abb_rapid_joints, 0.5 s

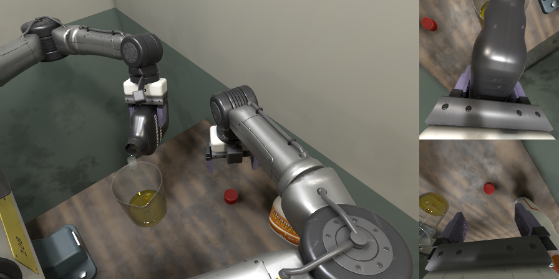R joints 91 28 -99 103 89 -82 -159, 500 -81 166, 0 0 -100, 81 -59 0, 92. L joints 75 46 -76 117 101 -88 115, 415 146 195, -25 -26 -93, -71 71 0, 57. Torso joints 426. Camera 219 -380 708, 39 54 -75, 78 -63 -4
T_ROB_R: MoveAbsJ [91.0,28.1,-98.7,102.8,89.1,-81.8,-159.3], vmax, fine, tool0;
T_ROB_R: g_MoveTo 91.9;
T_ROB_L: MoveAbsJ [75.1,45.8,-75.9,116.9,101.3,-88.4,115.3], vmax, fine, tool0;
T_ROB_L: g_MoveTo 56.7;
Set_torso [426.0];

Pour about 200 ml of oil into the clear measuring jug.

T_ROB_R: MoveAbsJ [91.1,28.0,-98.7,102.7,89.1,-81.8,-159.3], vmax, fine, tool0;
T_ROB_L: MoveAbsJ [70.0,46.5,-70.6,110.8,118.0,-85.5,108.6], vmax, fine, tool0;
T_ROB_L: g_MoveTo 47.9;
